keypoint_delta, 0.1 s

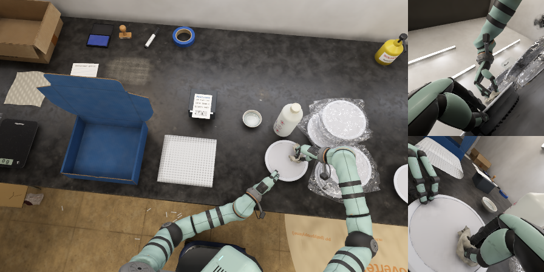R 389 1138 353, -14 99 -1, -70 -9 71, 0, tips 14 31 104, 18 43 106, 3 43 105. L 289 1148 277, 57 56 59, -39 83 -41, 2, tips 14 -30 104, 18 -44 106, 4 -46 104. Base. Camera 1185, 0 93 37, 100 0 0

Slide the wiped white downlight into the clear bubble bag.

R486502525502500500502500500t499500500i500499500m500501501 L501500501500499500497507497t504467482i497524487m500510495 B500500500
